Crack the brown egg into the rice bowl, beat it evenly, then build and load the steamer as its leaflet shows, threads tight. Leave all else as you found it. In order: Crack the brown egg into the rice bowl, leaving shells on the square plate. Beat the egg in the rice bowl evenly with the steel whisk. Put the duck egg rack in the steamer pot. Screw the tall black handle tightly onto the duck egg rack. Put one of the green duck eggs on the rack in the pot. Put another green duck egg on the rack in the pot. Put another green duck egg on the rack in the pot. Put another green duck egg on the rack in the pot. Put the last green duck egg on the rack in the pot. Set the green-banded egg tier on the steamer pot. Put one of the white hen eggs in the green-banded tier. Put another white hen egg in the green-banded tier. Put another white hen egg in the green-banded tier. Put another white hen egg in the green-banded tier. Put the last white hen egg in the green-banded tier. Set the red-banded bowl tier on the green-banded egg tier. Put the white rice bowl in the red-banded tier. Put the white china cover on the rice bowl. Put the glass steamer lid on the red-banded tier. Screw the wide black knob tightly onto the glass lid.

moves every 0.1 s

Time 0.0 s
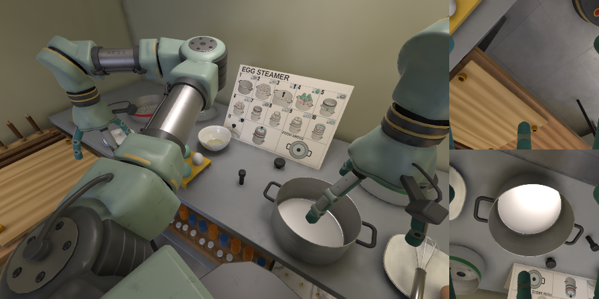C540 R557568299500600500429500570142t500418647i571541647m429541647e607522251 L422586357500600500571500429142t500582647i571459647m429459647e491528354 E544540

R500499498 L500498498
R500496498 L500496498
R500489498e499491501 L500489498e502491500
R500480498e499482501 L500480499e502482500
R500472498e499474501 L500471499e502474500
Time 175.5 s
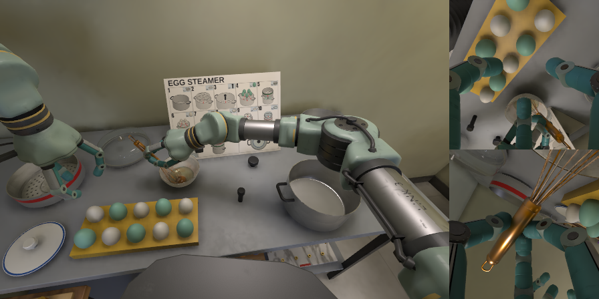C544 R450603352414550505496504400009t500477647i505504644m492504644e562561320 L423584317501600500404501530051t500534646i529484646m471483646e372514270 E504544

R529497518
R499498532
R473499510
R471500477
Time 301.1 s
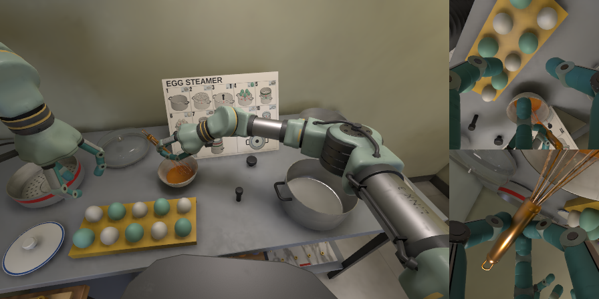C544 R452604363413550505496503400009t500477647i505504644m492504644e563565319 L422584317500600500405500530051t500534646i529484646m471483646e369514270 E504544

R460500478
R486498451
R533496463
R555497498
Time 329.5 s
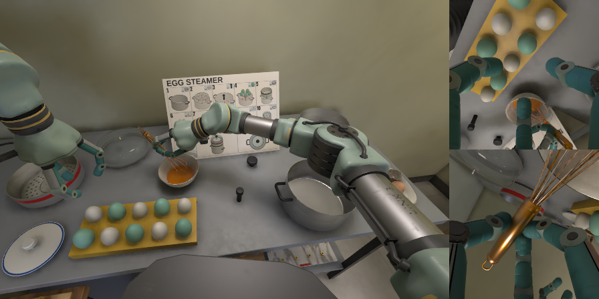C544 R450604364413550505496503400009t500477647i505504644m492504644e557566319 L422584317500600500404500530051t500534646i529484646m471483646e370514270 E504544

R490498451
R538496466
R555497502
R529498531
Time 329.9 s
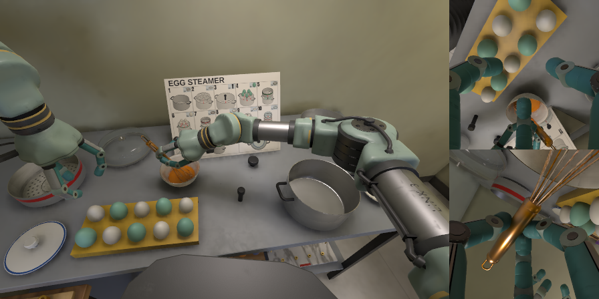C544 R457604355414550506495504400009t500477647i505504644m492504644e569561320 L423584317500600500404500530051t500534646i529484646m471483646e371514271 E504544

R486499546
R462500523
R460499478
R486498451
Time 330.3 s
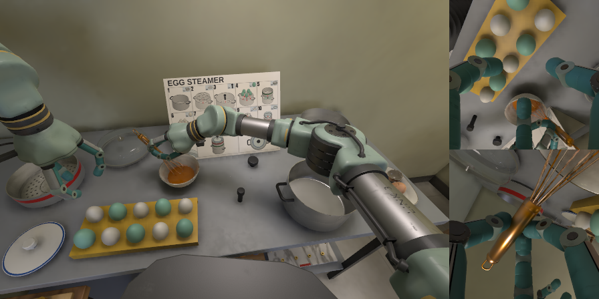C544 R448604361414550505496503400009t500477647i505504644m492504644e557565319 L422584317501600500404501530051t500534646i529484646m471483646e371514269 E504544

R532496463
R554497498
R532498529
R491499545
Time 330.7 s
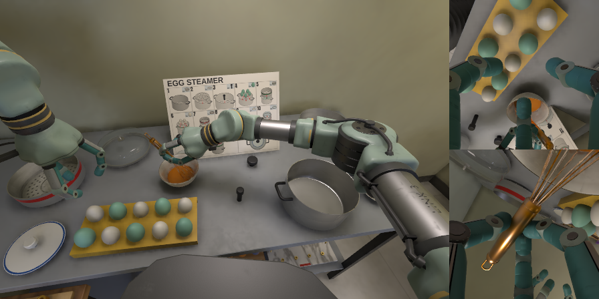C544 R456604359413550506496504400009t500477647i505504644m492504644e568563320 L423583317500600500405500530051t500534646i529483646m471483646e370514271 E504544

R465500526
R463499483
R482498460
R508496474
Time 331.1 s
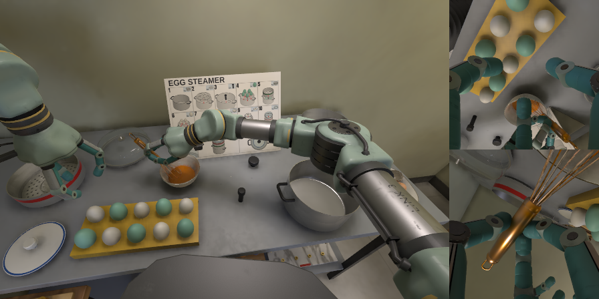C544 R447604355414550505496503400009t500477647i505504644m492504644e560563320 L423584317501600500404501529051t500534646i529484646m471483646e372514270 E504544

R523497500
R519498509
R507500504
R500499500
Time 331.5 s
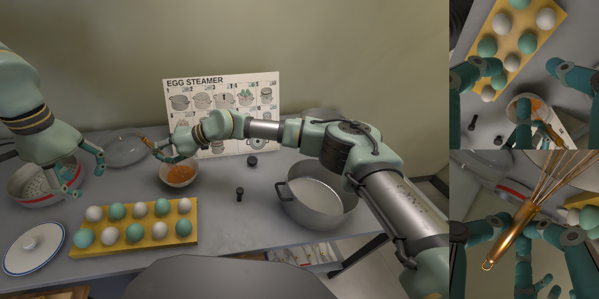C544 R451604357414550505496503400009t500477647i505504644m492504644e563563319 L422584317500600500405500530051t500534646i529484646m471483646e370514270 E504544

hold
hold
hold
hold
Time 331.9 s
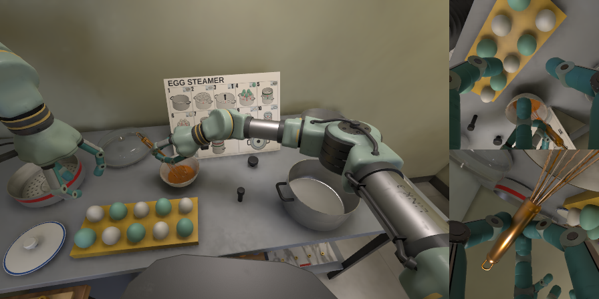C544 R451604357414550505496504400009t500477647i505504644m492504644e563563320 L423584317500600500404500530051t500534646i529484646m471483646e371514270 E504544

hold
hold
hold
hold
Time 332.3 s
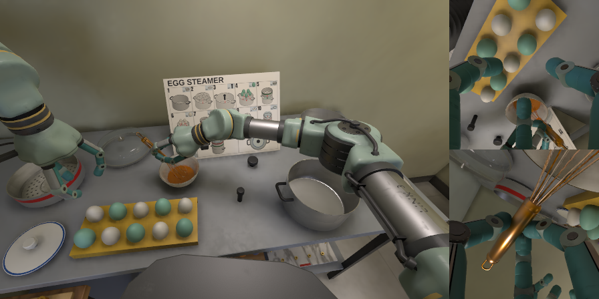C544 R451604357414550505496503400009t500477647i505504644m492504644e563563320 L423584317500600500404500530051t500534646i529484646m471483646e371514270 E504544

hold
hold
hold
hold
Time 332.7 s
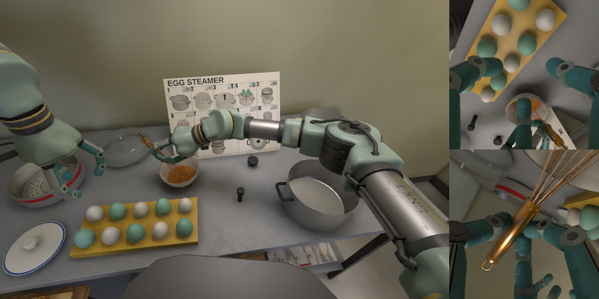C544 R451604357414550505496503400009t500477647i505504644m492504644e563563320 L423584317500600500404500530051t500534646i529484646m471483646e371514270 E504544

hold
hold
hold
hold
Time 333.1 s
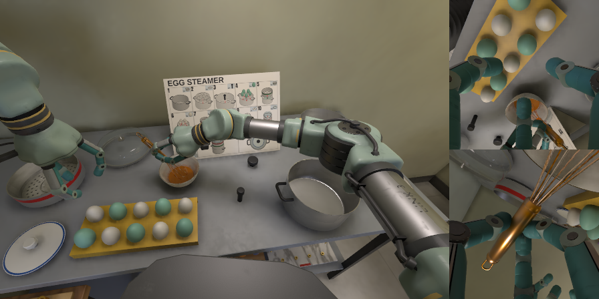C544 R451604357414550505496503400009t500477647i505504644m492504644e563563320 L423584317500600500404500530051t500534646i529484646m471483646e371514270 E504544

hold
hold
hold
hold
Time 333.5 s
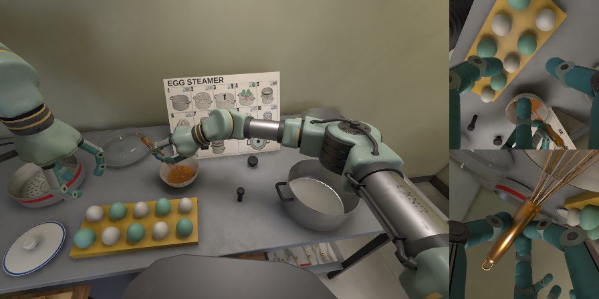C544 R451604357414550505496503400009t500477647i505504644m492504644e563563320 L423584317500600500404500530051t500534646i529484646m471483646e371514270 E504544

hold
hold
R499498512
R495498519
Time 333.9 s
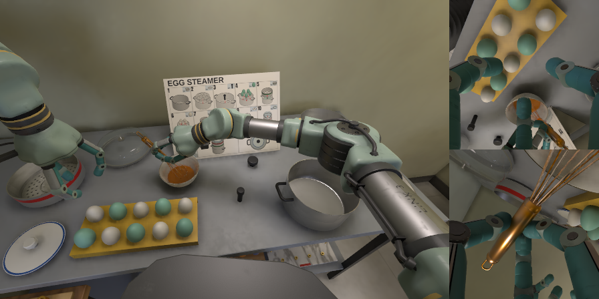C544 R451604359414550505496504400009t500477647i505504644m492504644e563563320 L423584317500600500404500530051t500534646i529484646m471483646e371514270 E504544

R484499498
R481499467
R511498463
R546497485
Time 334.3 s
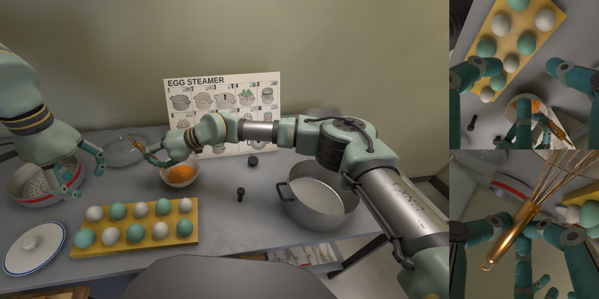C544 R450604352414550505496504400009t500477647i505504644m492504644e561562320 L423584317501600500404501530051t500534646i529484646m471483646e371514270 E504544

R541498519
R506498539
R471499536
R461499498
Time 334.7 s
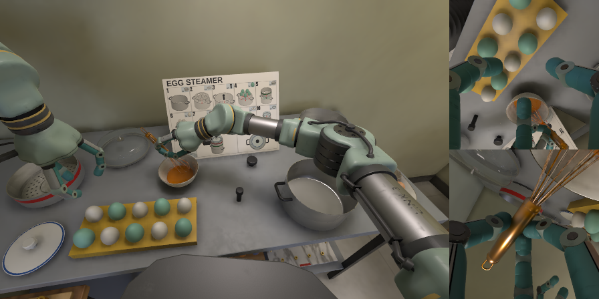C544 R452604363413550505496503400009t500477647i505504644m492504644e560565320 L422584317500600500405500530051t500534646i529483646m471483646e370514270 E504544

R470499459
R511498456
R550497482
R544497519
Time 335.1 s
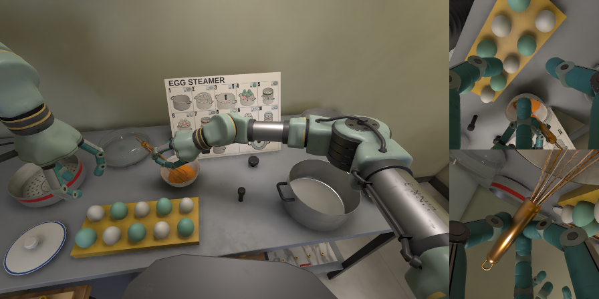C544 R456604353414550506496504400009t500477647i505504644m492504644e567561320 L423584317500600500404500530051t500534646i529484646m471483646e372514271 E504544

R506498540
R470500537
R459500498
R470499459
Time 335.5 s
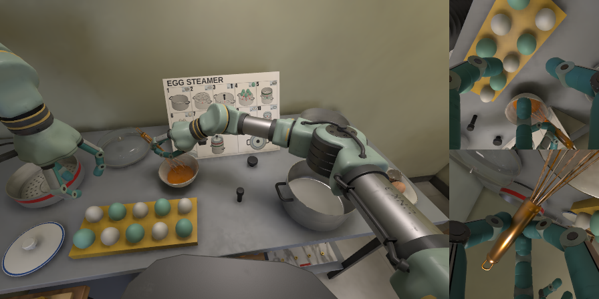C544 R449604363414550505496503400009t500477647i505504644m492504644e557565319 L422584317500600500404500530051t500534646i529484646m471483646e370514270 E504544

R511497455
R551496482
R544497519
R507499541
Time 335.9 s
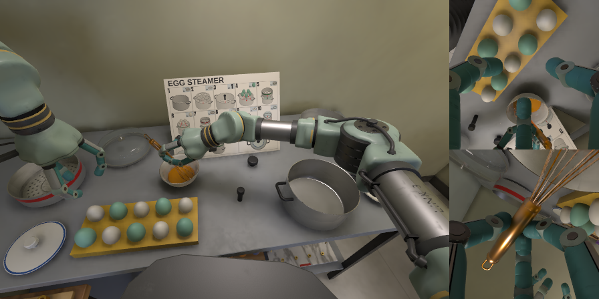C544 R457603357414550506495504400009t500477647i505504644m492504644e570562320 L423583317500600500404500530051t500534646i529484646m471483646e370514271 E504544

R469500537
R459500498
R469498458
R512497456
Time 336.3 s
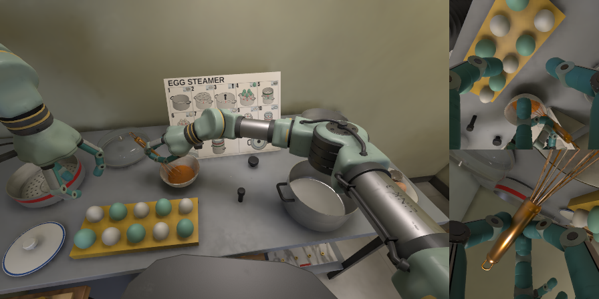C544 R446604355414551505496503400009t500477647i505504644m492504644e559564319 L423584317501600500404501530051t500534646i529484646m471483646e372514270 E504544

R551496482
R544498519
R506499540
R469500537
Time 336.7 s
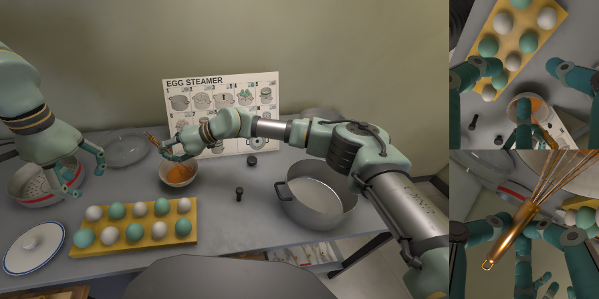C544 R454604361413550505496504400009t500477647i505504644m492504644e565564319 L422584317500600500405500530051t500534646i529483646m471483646e369514271 E504544

R459499498
R470498459
R512497456
R551497482
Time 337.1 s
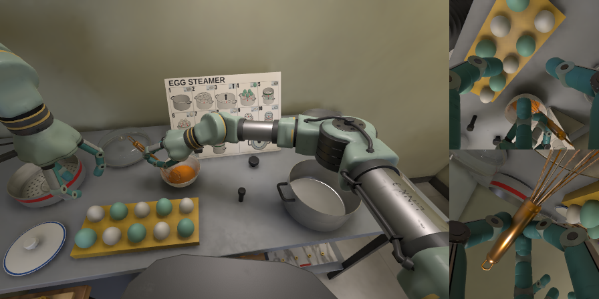C544 R447604353414550505496503400009t500477647i505504644m492504644e562561320 L423584317501600500404501529051t500534646i529484646m471483646e372514270 E504544

R544498519
R506499540
R469500537
R459499498
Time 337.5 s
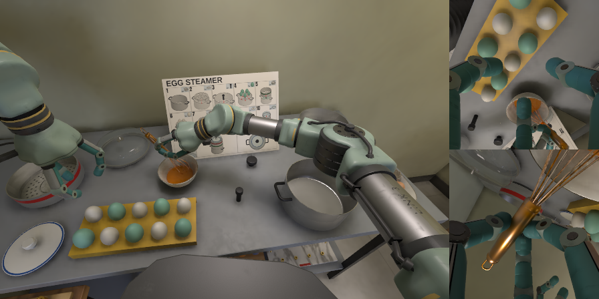C544 R450604363413550505496503400009t500477647i505504644m492504644e560565319 L422584317500600500404500530051t500534646i529484646m471483646e370514270 E504544

R470498459
R512497456
R551497482
R544498519
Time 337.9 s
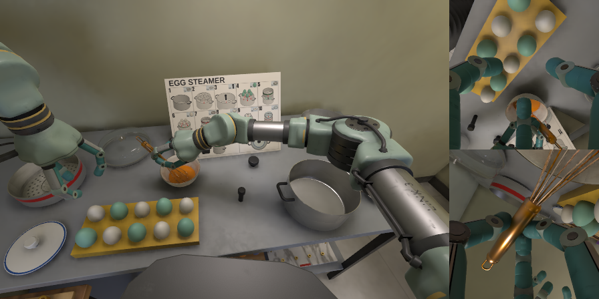C544 R456604353414550506495504400009t500477647i505504644m492504644e567561320 L423584317500600500404500530051t500534646i529484646m471483646e372514271 E504544

R506499540
R469500537
R459499498
R470498459
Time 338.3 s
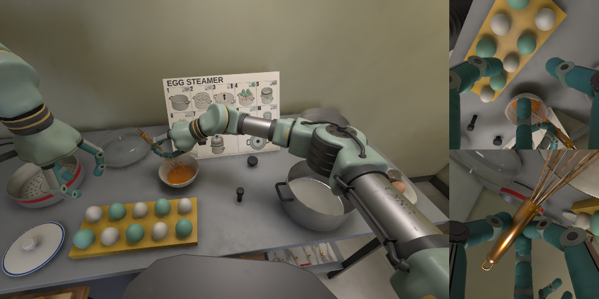C544 R449604363414550505496503400009t500477647i505504644m492504644e557565319 L422584317500600500404500530051t500534646i529484646m471483646e370514270 E504544

R512497456
R551497482
R544498519
R506499540
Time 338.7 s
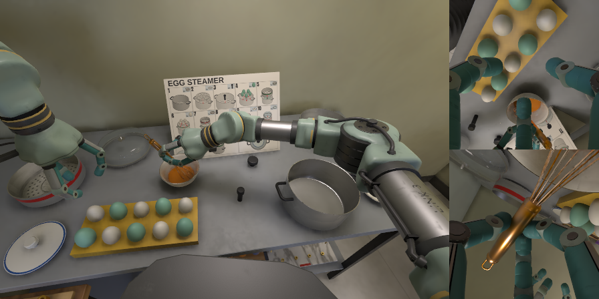C544 R457604357414550506495504400009t500477647i505504644m492504644e570562320 L423583317500600500404500530051t500534646i529484646m471483646e370514271 E504544

R470500537
R462499498
R474498465
R499497467
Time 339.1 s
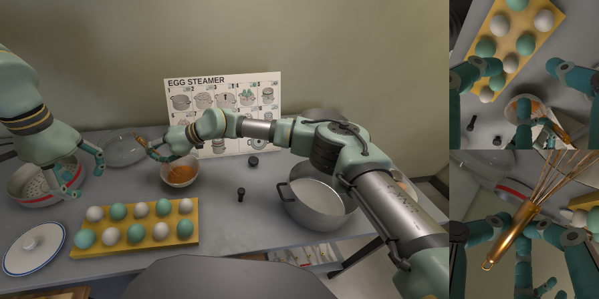C544 R447604358414550505496503400009t500477647i505504644m492504644e559564319 L423584317501600500404501530051t500534646i529484646m471483646e372514269 E504544

R519497492
R521498508
R511499506
hold
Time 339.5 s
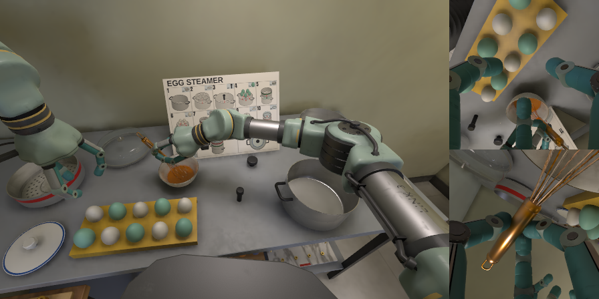C544 R451604357414550505496503400009t500477647i505504644m492504644e563563320 L423584317500600500405500530051t500534646i529484646m471483646e370514270 E504544

hold
hold
hold
hold
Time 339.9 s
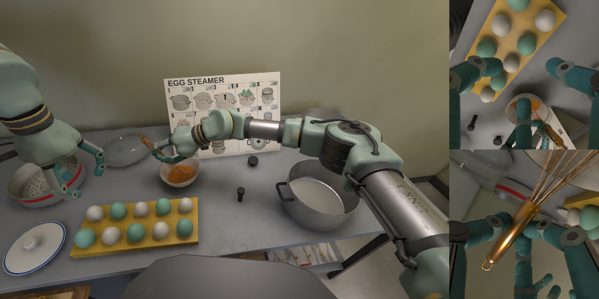C544 R451604357414550505496504400009t500477647i505504644m492504644e564563320 L423584317500600500404500530051t500534646i529484646m471483646e371514270 E504544

hold
hold
hold
hold
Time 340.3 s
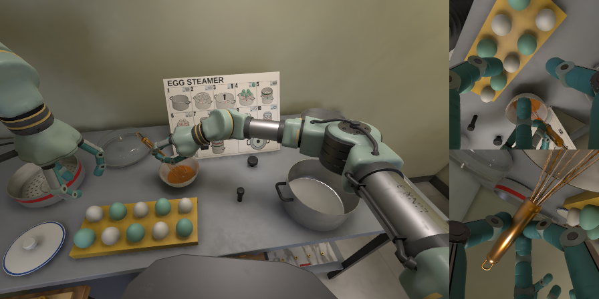C544 R451604357414550505496503400009t500477647i505504644m492504644e563563320 L423584317500600500404500530051t500534646i529484646m471483646e371514270 E504544

hold
hold
hold
hold
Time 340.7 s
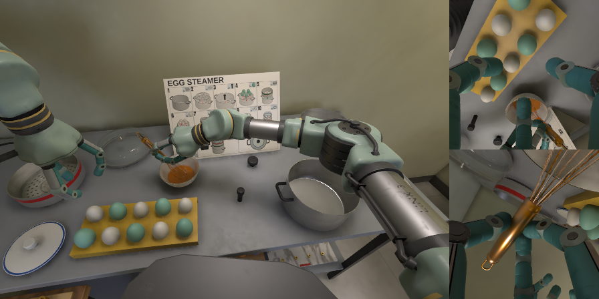C544 R451604357414550505496503400009t500477647i505504644m492504644e563563320 L423584317500600500404500530051t500534646i529484646m471483646e371514270 E504544

hold
hold
hold
R499498512
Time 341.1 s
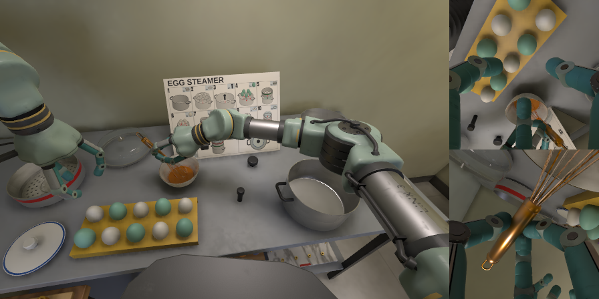C544 R451604357414550505496503400009t500477647i505504644m492504644e563563320 L423584317500600500404500530051t500534646i529484646m471483646e371514270 E504544

R495498519
R484498498
R481499467
R511498463
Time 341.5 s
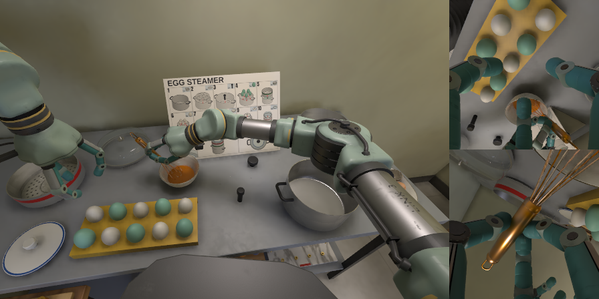C544 R446604354414550505496503400009t500477647i505504644m492504644e559563319 L423584317500600500404500530051t500534646i529484646m471483646e371514270 E504544

R546498485
R541498519
R506498540
R471499536
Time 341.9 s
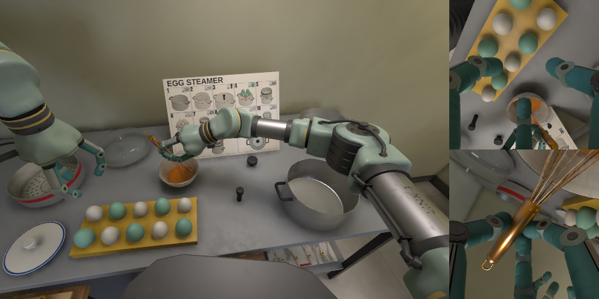C544 R456604359414550506496504400009t500477647i505504644m492504644e566564320 L423584317500600500404500530051t500534646i529483646m471483646e370514271 E504544

R461499498
R470499459
R511497456
R550497482
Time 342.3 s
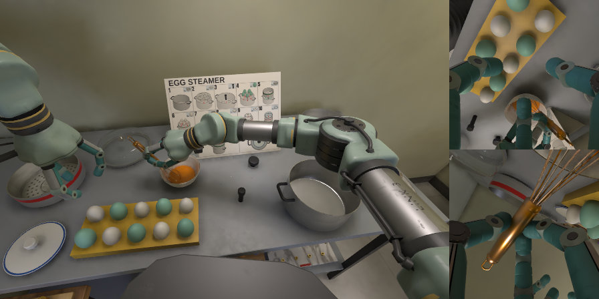C544 R450604352414550505496504400009t500477647i505504644m492504644e562562320 L423584317501600500404501529051t500534646i529484646m471483646e372514270 E504544

R544498519
R506499540
R470500537
R459499498
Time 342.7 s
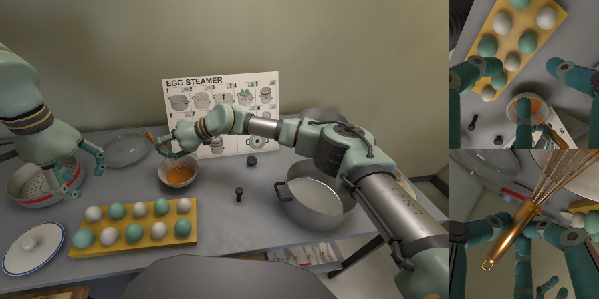C544 R452604363413550505496503400009t500477647i505504644m492504644e560565319 L422584317500600500405500530051t500534646i529483646m471483646e369514270 E504544

R470498459
R511497455
R551497482
R544498519
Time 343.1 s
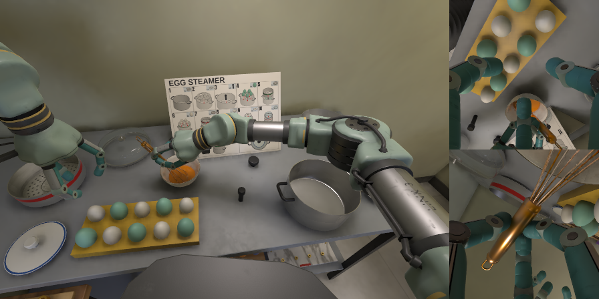C544 R456604353414550506495504400009t500477647i505504644m492504644e567561320 L423584317500600500404500530051t500534646i529484646m471483646e372514271 E504544

R507498541
R469499537
R459499498
R469499458
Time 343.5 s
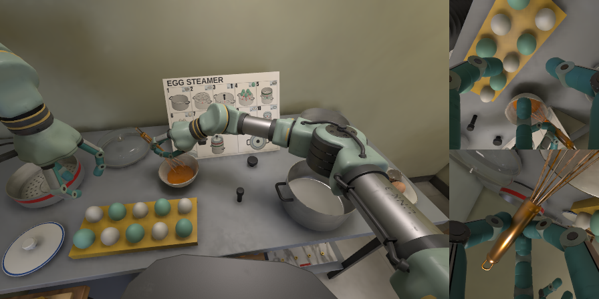C544 R448604360414550505496503400009t500477647i505504644m492504644e558565319 L422584317500600500404501530051t500534646i529484646m471483646e371514270 E504544

R512497456
R551497482
R545498519
R506499540
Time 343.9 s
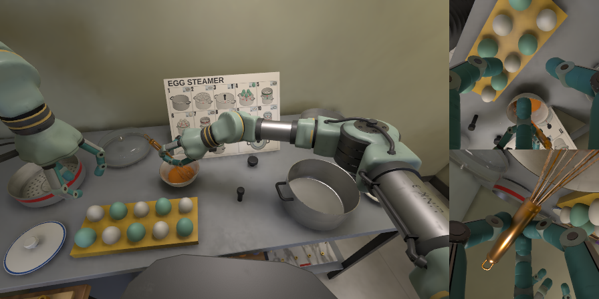C544 R458604355414550506495504400009t500477647i505504644m492504644e570562320 L423584317500600500404500530051t500534646i529484646m471483646e371514271 E504544

R469500537
R459499498
R470498459
R512497456
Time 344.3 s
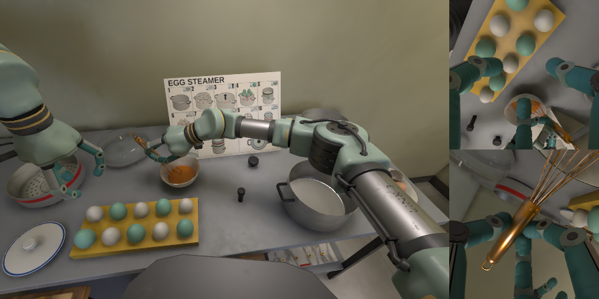C544 R446604355414551505496503400009t500477647i505504644m492504644e559564319 L423584317501600500404501530051t500534646i529484646m471483646e372514270 E504544

R551497482
R544498519
R506498540
R469500537
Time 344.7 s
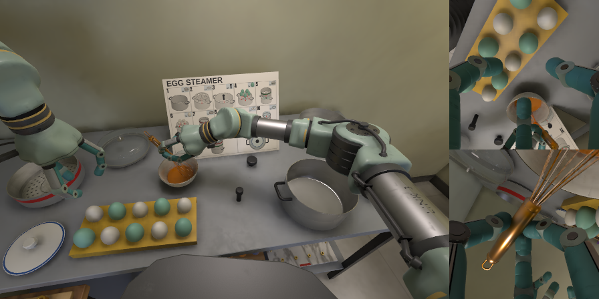C544 R454604361413550505496504400009t500477647i505504644m492504644e565564319 L422584317500600500405500530051t500534646i529483646m471483646e369514271 E504544

R459500498
R470499459
R512497456
R551496482
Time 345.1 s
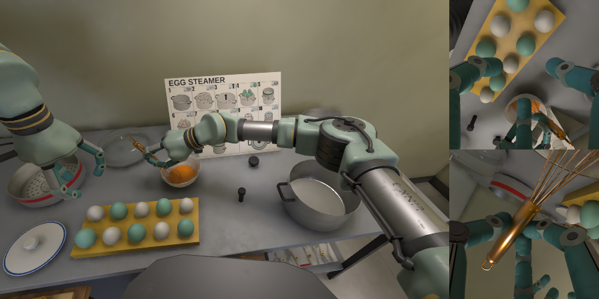C544 R450604352414550505496504400009t500477647i505504644m492504644e562562320 L423584317501600500404501529051t500534646i529484646m471483646e372514270 E504544

R544497519
R506498540
R469500537
R459500498
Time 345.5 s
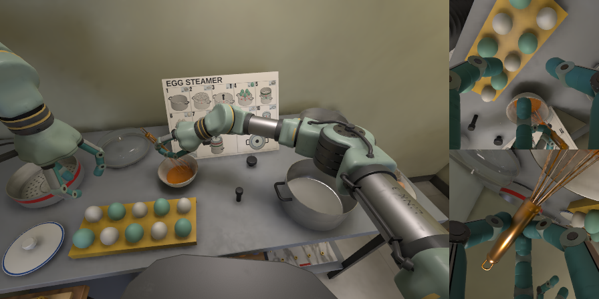C544 R450604363413550505496503400009t500477647i505504644m492504644e560565319 L422584317500600500404500530051t500534646i529484646m471483646e370514270 E504544

R470499459
R512497456e530483501
R551496482e550494497
R544497519e526508497
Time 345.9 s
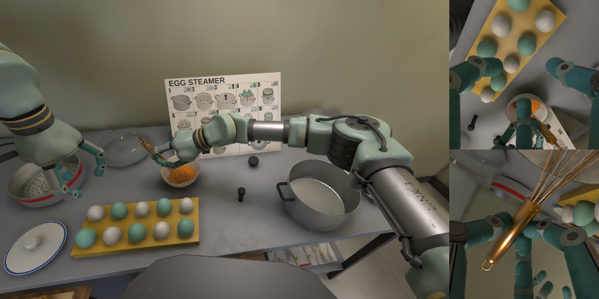C544 R453604353414550506496504400009t500477647i505504644m492504644e567561320 L423584317501600500404501530051t500534646i529484646m471483646e372514271 E504544

R506499540
R470500537
R462500498
R474499464
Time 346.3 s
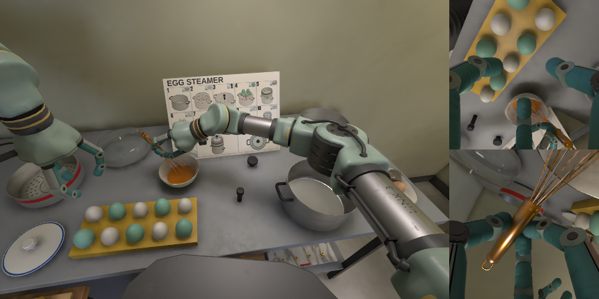C544 R449604363414550505496503400009t500477647i505504644m492504644e558565319 L422584317500600500404500530051t500534646i529484646m471483646e371514270 E504544

R499497467
R519496492
R522498508
R511499507
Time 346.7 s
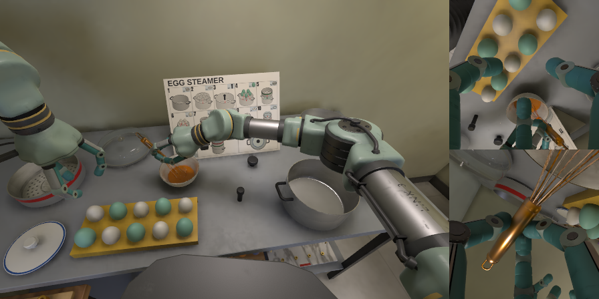C544 R451604357414550506496504400009t500477647i505504644m492504644e563562320 L423584317500600500404500530051t500534646i529484646m471483646e371514271 E504544

hold
hold
hold
hold
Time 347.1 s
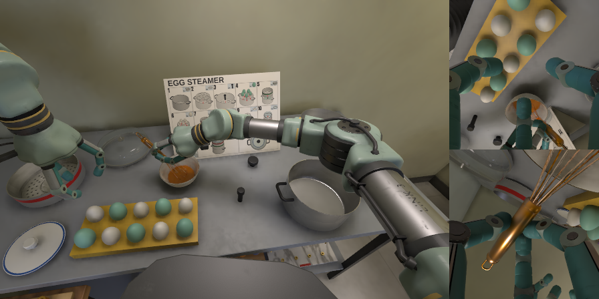C544 R451604357414550505496503400009t500477647i505504644m492504644e563563320 L423584317501600500404501530051t500534646i529484646m471483646e371514270 E504544

R503498498
hold
hold
hold
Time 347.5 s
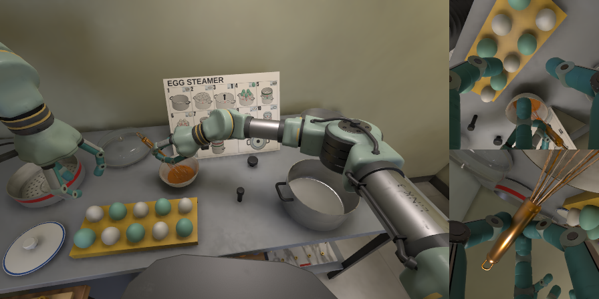C544 R452604357414550505496503400009t500477647i505504644m492504644e563563320 L423584317500600500404500530051t500534646i529484646m471483646e371514270 E504544

hold
hold
hold
hold
